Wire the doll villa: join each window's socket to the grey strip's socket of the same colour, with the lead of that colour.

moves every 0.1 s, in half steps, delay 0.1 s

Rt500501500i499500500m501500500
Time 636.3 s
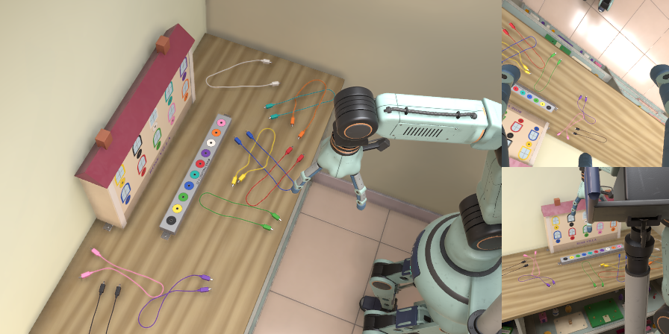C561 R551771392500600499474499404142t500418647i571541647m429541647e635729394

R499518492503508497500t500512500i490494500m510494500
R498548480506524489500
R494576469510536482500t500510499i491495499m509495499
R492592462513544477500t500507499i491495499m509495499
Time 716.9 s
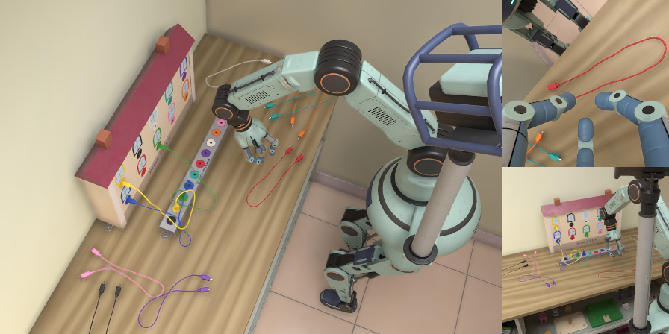C561 R524874471547588493412547507025t500480646i518510646m482511647e558762462

R541534526510434488500
R540536527509434486500
R537536525510438485500
R534536522510442485500
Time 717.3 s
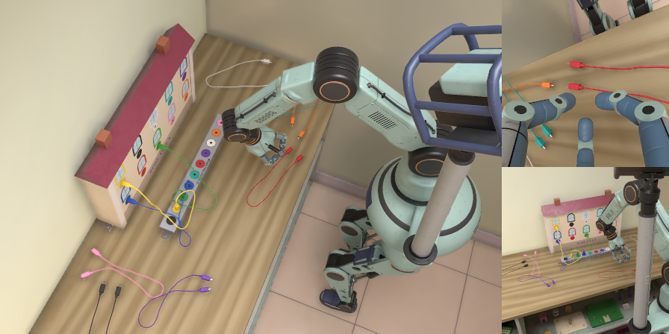C561 R534881479551582527426557464025t500480646i518510646m482511647e556764455

R527532517509450486500
R523530513507460488500
R517530511506470489500
R511526509504478493500
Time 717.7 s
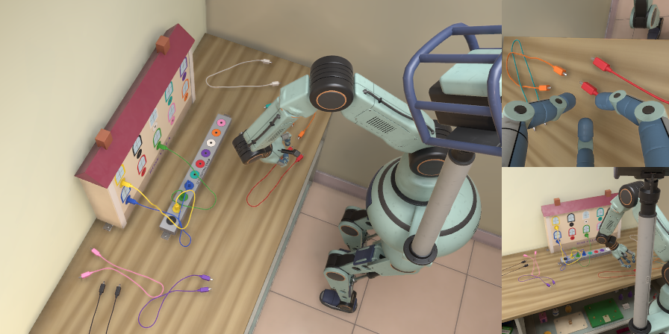C561 R539887483546575547446566447025t500480646i518510646m482511647e554766452

R506516505
hold
hold
R500500500500500500500
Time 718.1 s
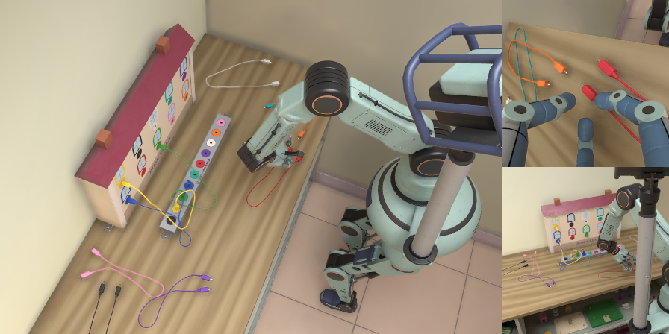C561 R540891484543573553454568443025t500480646i518510646m482511647e552768452

R502502501
R510512510
R519522521
R518528522
R513528516
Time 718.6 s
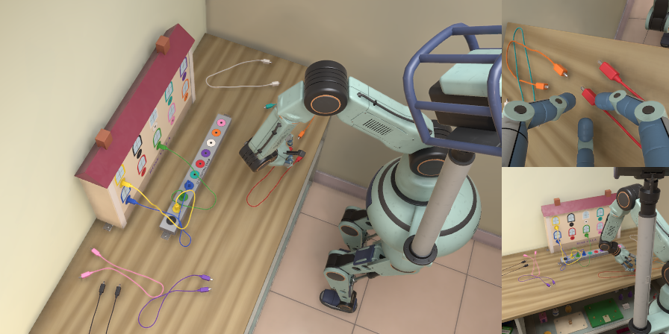C561 R543894487544573553454568443025t500480646i518510646m482511647e551770454

R508524509502500501500
R505518504
R502512501
hold
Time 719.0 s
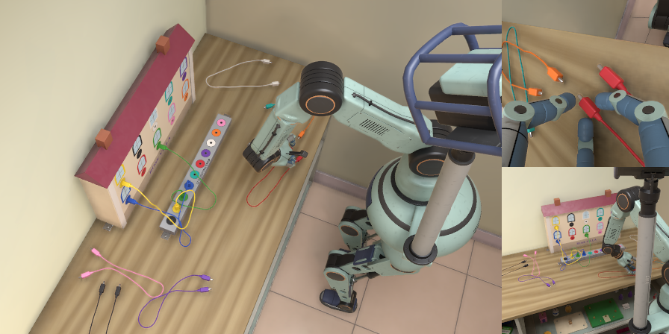C561 R544899489543573553454568444025t500480646i518510646m482510646e549773455

hold
Ri500501501
Rt500505500i496499501m504499501
R502502501i492496500
R502504501i496499500m504499500
R500504500t500505500i495498500m505498500
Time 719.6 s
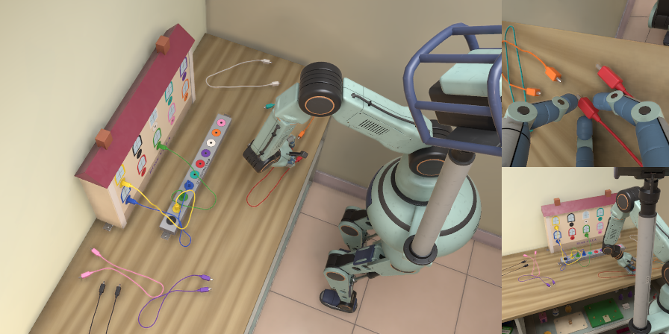C561 R544899489543573553453568444016t500484646i514507647m486507647e549773455

hold
Rt500503499i495498498m505499498
R500498500t500508495i486494492m514494492
R500492500t500514491i478489485m522489485
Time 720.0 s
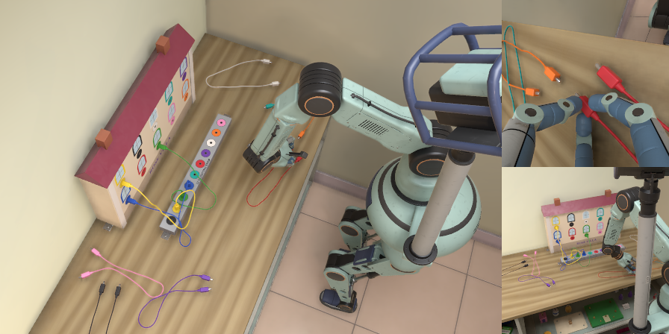C561 R544900489543573553453568444010t500488646i512505646m488505647e549774455

R500484500m521490486
R500476500t500511493i476490483m524490483
R500474500t500512492i475490482m525491482
R500482500i474490481m526490481
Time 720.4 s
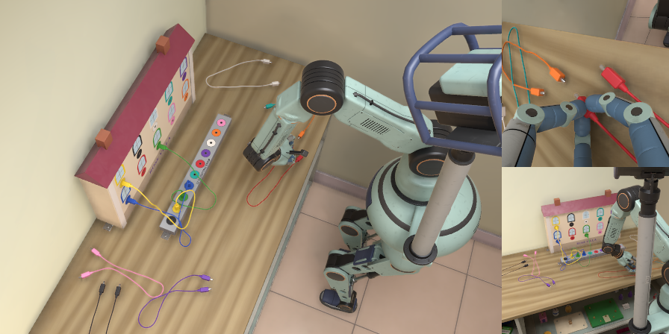C561 R544896489543573553453568444004t500493643i511502645m489502645e551770455

Rt500513492i473490480m527490481
Ri472489479m528490480
Rt500514491i471489478m529489478
R499496502497500500500t500515490i469488476m530488476
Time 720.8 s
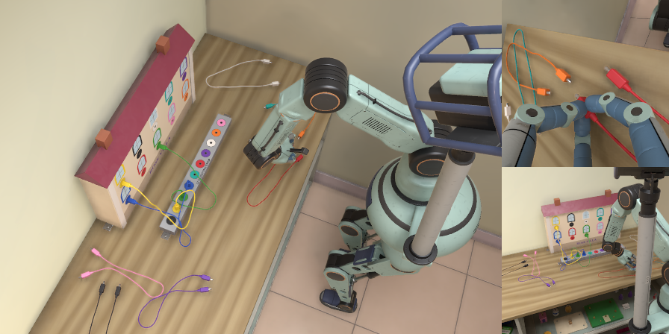C561 R544894489543573553453568444003t500494642i511502645m489502645e552769455

R493474499488496505500t500516489i468487474m532488474
R481448495476492511500i468487473
R459434490463488516500
R437430485456486519500i467488473
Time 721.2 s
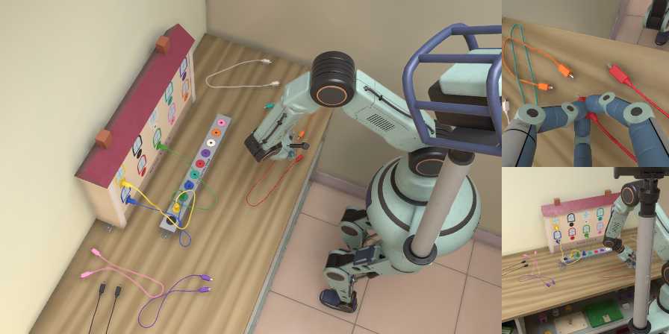C561 R541887488537581545453558434002t500494642i511502644m489502644e561758457

R419438483452484520500
R410450481449482521500
R401460481449482521500m533488473
R399470482451482522500t500515490
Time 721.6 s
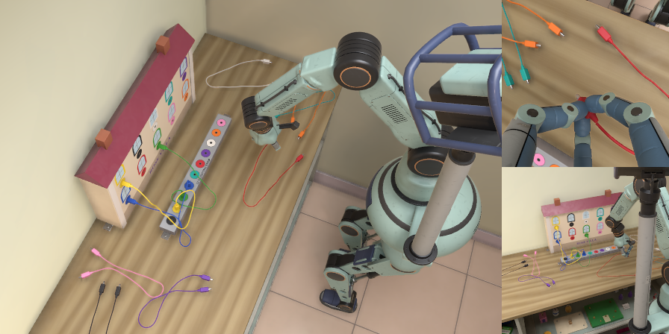C561 R523875483519597516456523413002t500494642i511502644m489502644e568751461

R396482482450484524500
R396492482448484522500m533489473
R395504484448482522500
R396516485449482521500
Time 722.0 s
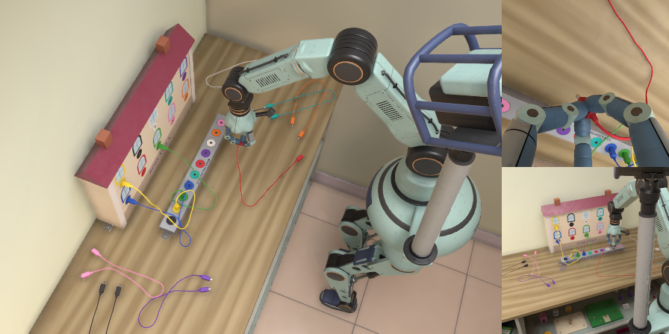C561 R500871478504598481467483407002t500494642i511502644m489503644e562760468

R405532490452484520500
R417542494455486520500i466488473
R436550499462488518500t500514491
R453554500467490515500i466489472m534489473
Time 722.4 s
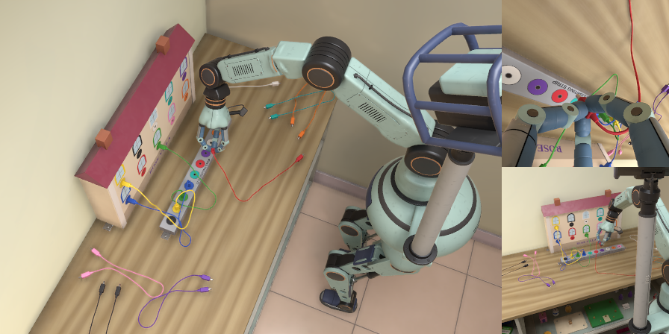C561 R480876475494586450484449415002t500495642i511502644m489503644e551782478

R469548503477494509500
R482540503485496506500m534489472
R493524502
Rt500513491
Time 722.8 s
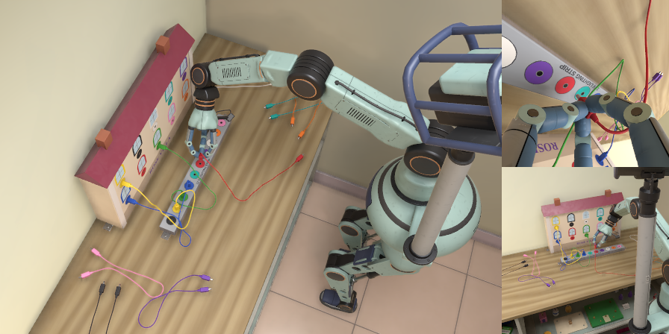C561 R473885475492577437491436423002t500495642i511502644m489503644e547796482

hold
Ri465489471
hold
Rt500513492
R499504502m535489471
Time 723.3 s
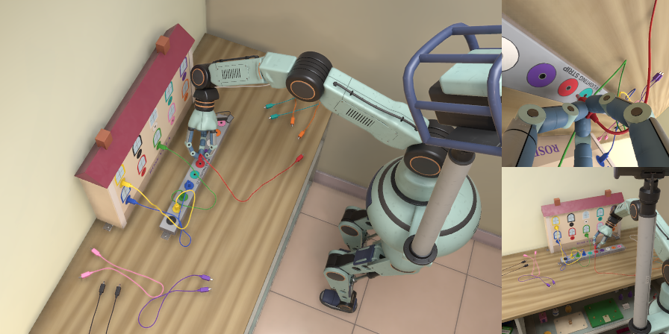C561 R473885475492577437491436423002t500495642i510503644m489503644e547796482

R496512505501500498500
R496516505t500512492
R499514502503500500500i465489470
R500510500
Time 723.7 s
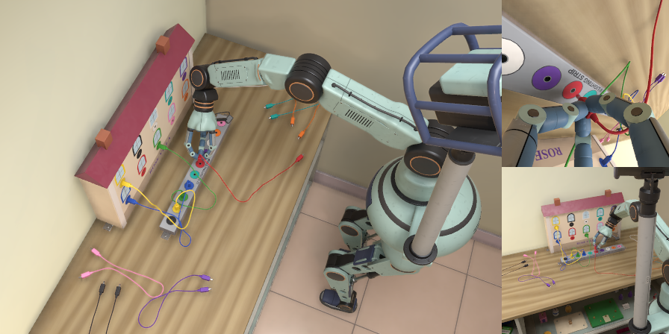C561 R473888476492578437491437423002t500495642i511503644m489503644e547799482

R500508500
R500506500
R500506500i464489470
R500508500t500511493
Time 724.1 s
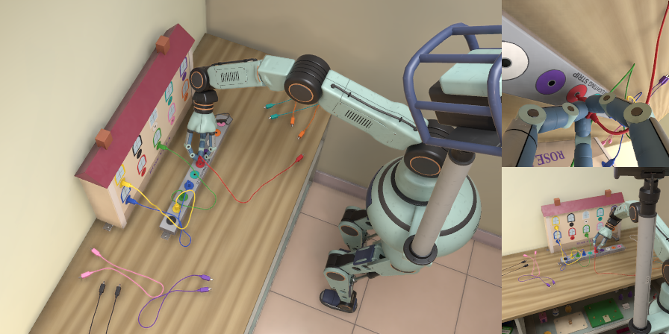C561 R473889476492578438491438422002t500495642i511503644m489503644e547799482

R500508500
R500510500i465489471
R500512500
R500514500
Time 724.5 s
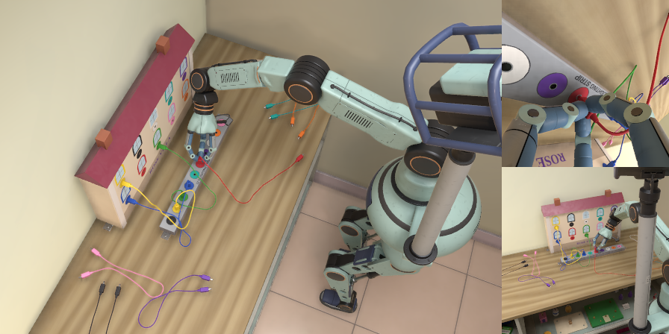C561 R473891476492578438491437423002t500495642i510503644m489503644e546801483

R500516497m535489472
R500518497t500510494i465490472m535490472
R500518497
R500520497i465489471
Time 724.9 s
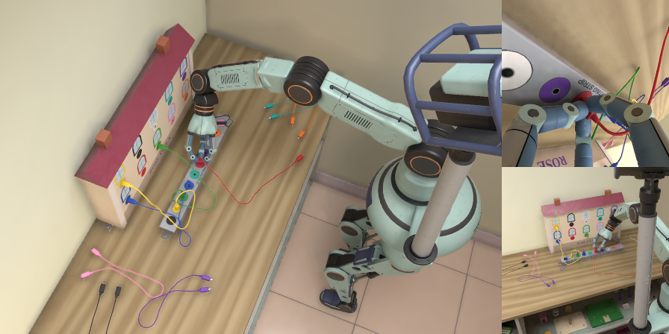C561 R473892476492578438491437423002t500495642i510503644m489504644e546801483

R500520497t500515489i469484474m531484474
hold
hold
R500510497t500507495i483491489m517491489
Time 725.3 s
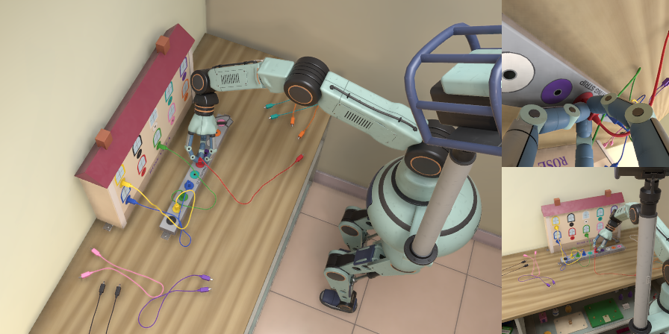C561 R473892476492578438491437423001t500497641i511504644m489504644e546802483

R498502499t500500501i499500500m501500500
R498500499t500498500i501502500m499502500
R498498499t500496500i503502500m497502500
Rt500492501i504503500m496503500
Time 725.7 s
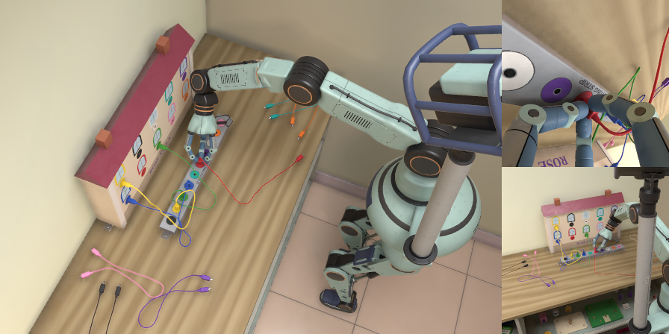C561 R473892476492578438491437423006t500494642i513505645m487505645e546801483

R500498500t500489503i505505501m495505501
R500496503t500490504
R502490507t500493503i502503501m498502501
R505476512t500496502m499501501
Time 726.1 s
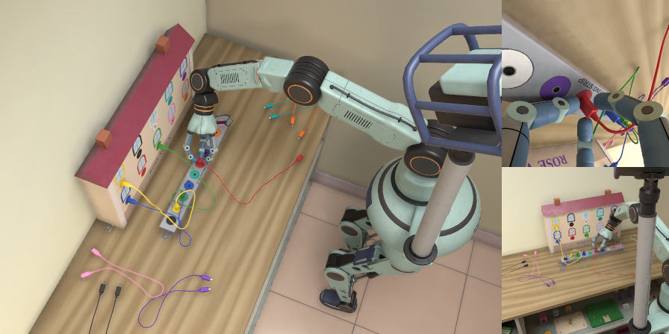C561 R473891477492578438491438422023t500482645i518510646m483510646e546801483

R513462519500500497500
R525456520503502490500t500498501
R536456516508506478500
R546462510516508464500
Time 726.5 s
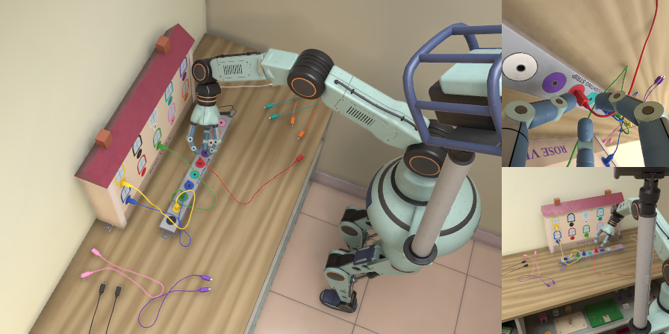C561 R478882481497580440484441421025t500480647i518510646m482510646e549793484

R557468506524512452500
R568472499530514447500
R579478495539514446500
R587486491545512449500
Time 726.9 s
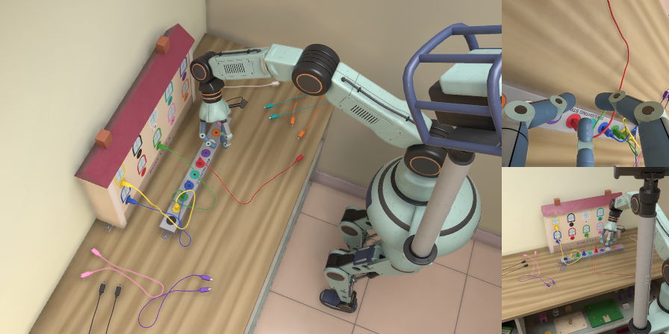C561 R493876482523588458459470414025t500479647i518510646m482510646e550783477

R590492488549512452500
R594500483555510457500
R596506480560508464500
R600512479563506474500
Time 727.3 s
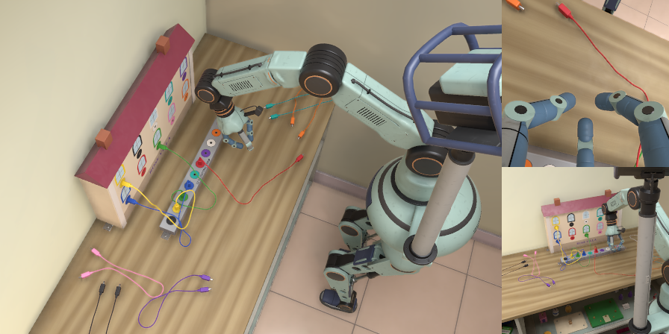C561 R514876480547587490449518416025t500479647i518510646m482510646e553772467

R602518480564502482500
R602526480562498491500
R596534480558496498500
R582538485550494505500
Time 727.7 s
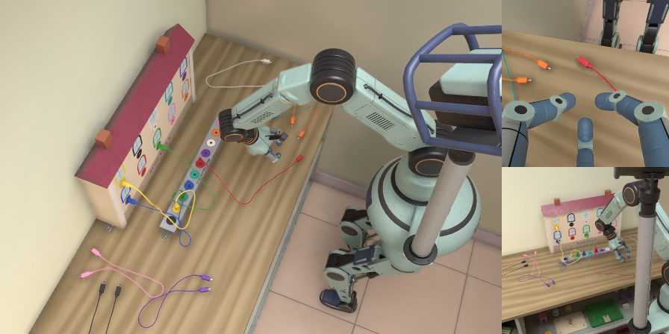C561 R536882477553580528451557434025t500479647i518510646m482510646e556764455

R567542488541494507500
R546542494528494507500
R528538500518496507500
R514522501
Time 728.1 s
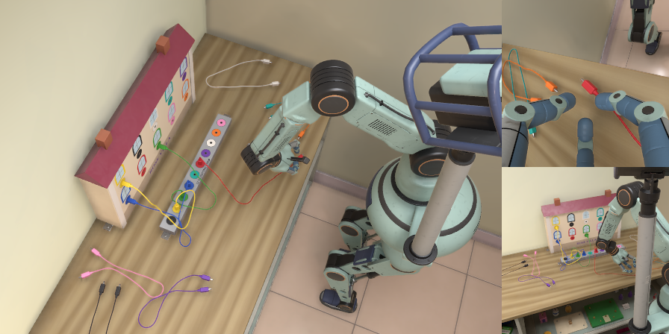C561 R547890476548573548449568447025t500479647i518510646m482510646e553766448

R504506501
R502500501500500500500
R500500500
R502502501
R511512512
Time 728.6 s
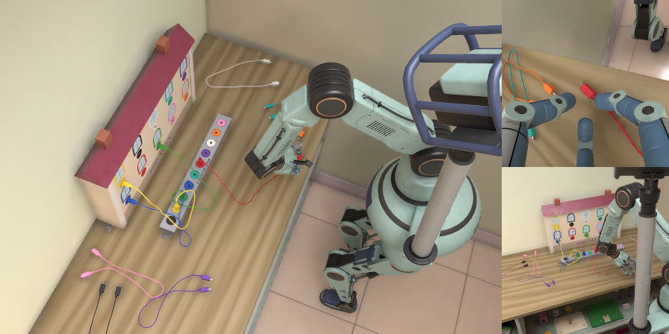C561 R547891477547573549449568447025t500479647i518510646m482510646e553766448

R521524522
R522530523500502500500
R519528518
R511524512
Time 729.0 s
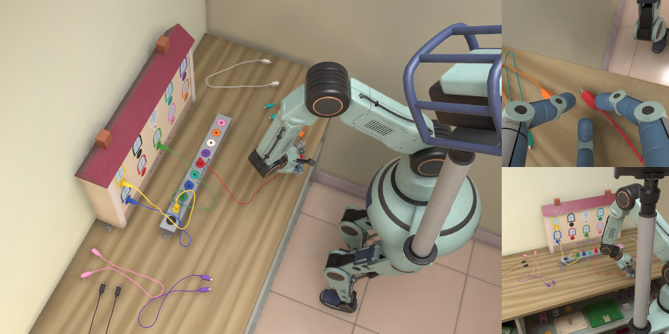C561 R551895480548573549449568448025t500479647i518510646m482510646e552768451

R505520507
R502512501
R502504501
Ri500501501
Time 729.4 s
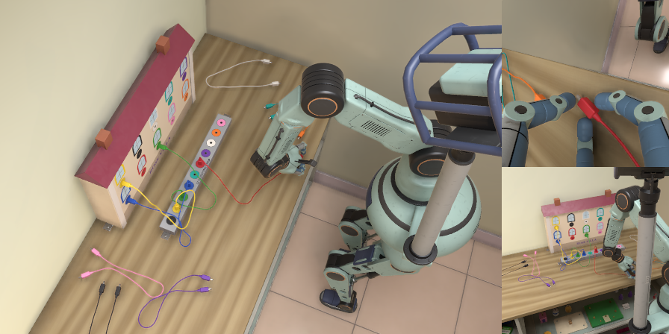C561 R552899482548573549449568448024t500479647i518510646m482509646e550771452

hold
Rt500505500i496498501m504499501
R500504500
R500506500t500505500i496498500m504499500
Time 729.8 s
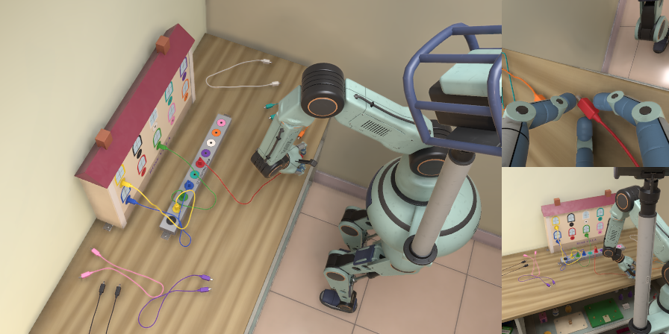C561 R553899482548573549449568448020t500482647i516508647m484508647e550771452

Rt500505500i495498500m505498500
Rt500503499i496499499m504499499
Rt500511494i486493492m515494492
R500498500t500518489i476488483m524488483
